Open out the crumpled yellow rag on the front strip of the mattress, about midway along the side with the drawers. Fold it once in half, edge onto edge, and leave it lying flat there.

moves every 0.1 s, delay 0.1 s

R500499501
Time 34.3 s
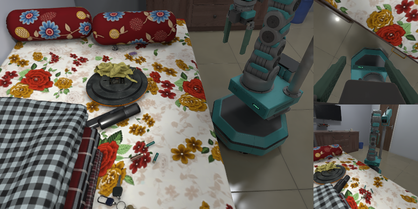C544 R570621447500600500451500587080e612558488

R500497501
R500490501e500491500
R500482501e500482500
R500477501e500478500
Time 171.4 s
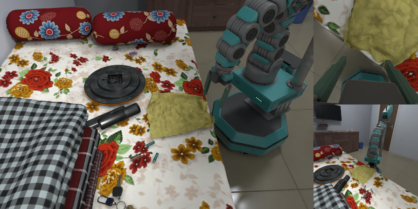C544 R557675434487599495445497584080e611572460

R504495511498516503500
R504495511498516502500
R504496512499517502500
R504497512499517503500
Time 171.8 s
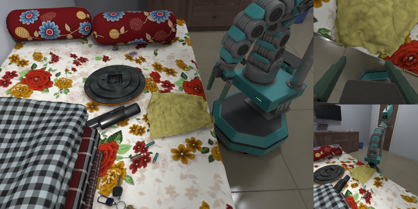C544 R558673438482598496468498595080e619573460

R504497512498517503500
R504496511498516502500e518507497
R503496509499513502500
R502498506499509501500
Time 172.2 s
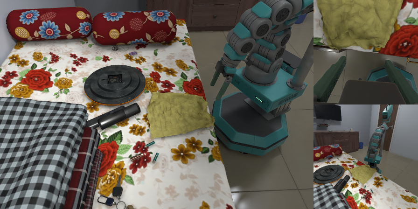C544 R560672443477597499493500600080e627575460

R501499504499506501500
hold
R500499501
R500499501
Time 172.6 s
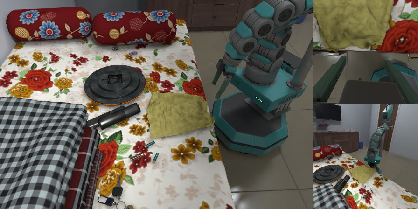C544 R561672445476597500500500600080e630577459

hold
R500499500
R498500499501498500500
R496500498501496499500
R493501496501492499500
R490502494501488499500
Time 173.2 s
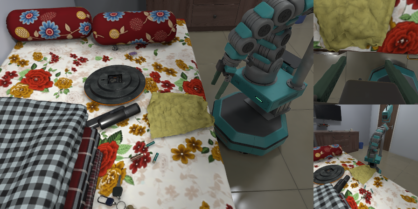C544 R560672444477597500497499600080e629577459

R489503493501485498500
R488503493502484498500
R487503493502483498500
R488502492502483498497
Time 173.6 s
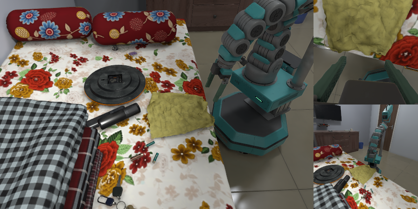C544 R555673441479598498476497597080e620574459

R487502491501483499500
R487503491501483499500
R487503492502483499500
R488502492502483498496
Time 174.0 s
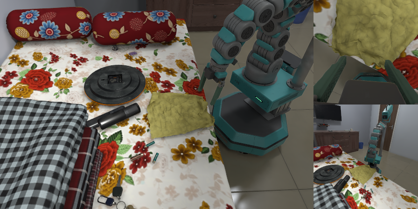C544 R549674437483598496452495587079e609573459

R488502492501483498500
R487502492501483499500
R487502492502483499500
R488503493502484498500
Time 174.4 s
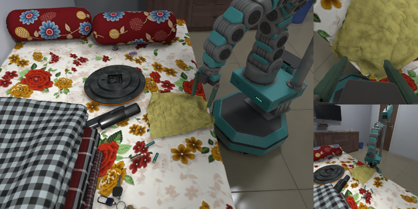C544 R543676433487599495430495572075e599573459

R487503493501484498500
R487502492501483499497
R487501491501483499500
R488503492502483499500
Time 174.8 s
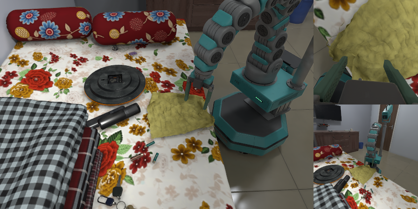C544 R538677429491600495415495552075e589575459

R487503493502483499500
R487502492502483498500
R488502493501483498500
R487503492501483499500
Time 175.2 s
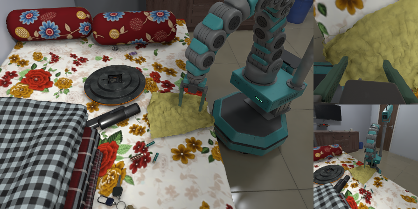C544 R532678425495600497404496528072e580577457

R487502492502484499500
R488502493502484498500
R488502493501484498497
R489502494501486499500
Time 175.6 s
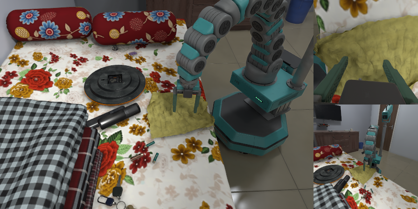C544 R526680422499600499400499502072e571581454

R493501497501490500500
R496500498500494500497
hold
hold
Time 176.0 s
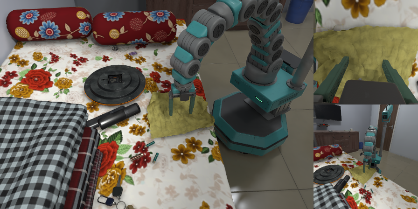C544 R523681420500600500401500486069e567583452

R500499500
hold
hold
hold
R501505501
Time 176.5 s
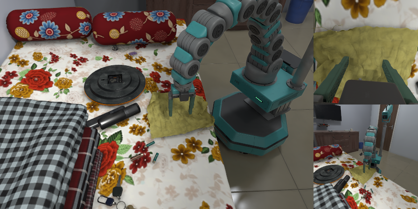C544 R523681419500600500401500486069e567583452

R501511501
R501517501
R501520501
R500519501
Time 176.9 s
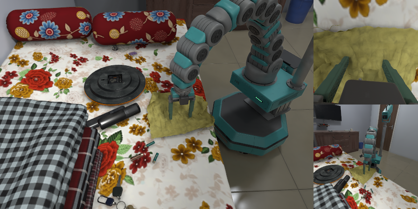C544 R523687419500600500401500486069e566586451

R500514501
R501507501
hold
hold
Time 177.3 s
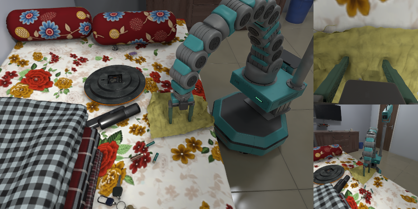C544 R523692419500600500401500486070e564589450

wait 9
R500501501
R500502501
R500503501
R501503501
R502503502500502500500
R503502502500506500500
R505502503500511500500
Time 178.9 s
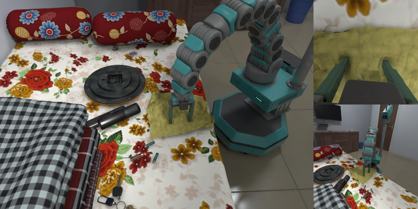C544 R523692419500600500401500487069e565589450

R507502504500514500500
R508502505500517500500
R508502505500518500500
R509502504500518500500
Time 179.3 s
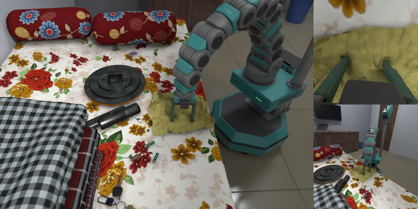C544 R526692421500600500400500507069e567588451

R509502505500519500500
R509503505500519500500
R509502505500519500500
R509502505501518500500
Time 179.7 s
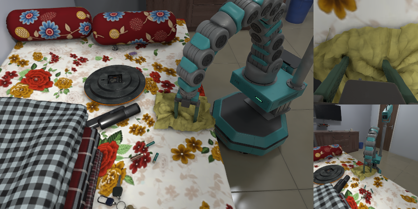C544 R529692423500600500406500534069e571587451

R508502505501518500500
R508502505500519500500
R508502505500519500500
R509502505500518500500
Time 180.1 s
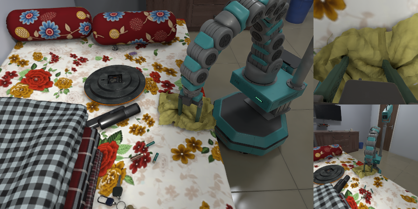C544 R532692424500600500419500559069e574586451

R508502505500518500500
R508503505500519500500
R508503505501519500500
R508502504501519500500
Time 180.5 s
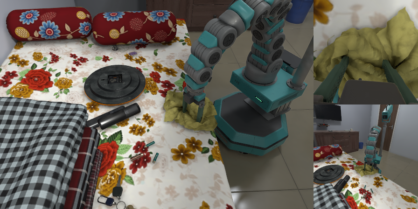C544 R536692426499600500438500579069e578585451

R507502504500518500500
R507502505500518500500
R508502504500518500500
R507502504500517500500
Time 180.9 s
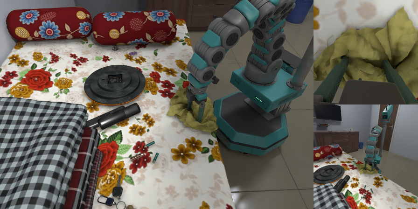C544 R539692428500600500462500592069e582585450

R506502504500515500500
R505502504500511499500
R503503503500507499500
hold
